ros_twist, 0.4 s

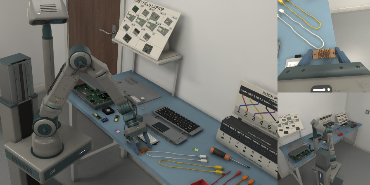R 476 254 16, 68 -16 -72, -24 -97 -1, 71. Base. Camera 1124 -801 1013, -49 73 -48, 80 59 8

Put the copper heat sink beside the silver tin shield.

twist: {linear: {x: -0.001, y: -0.002, z: 0.000}, angular: {x: 0.00, y: 0.00, z: 0.00}}
gripper: {position: 0.069}
cmd_vel: {linear: {x: 0.000, y: 0.000}, angular: {z: 0.000}}
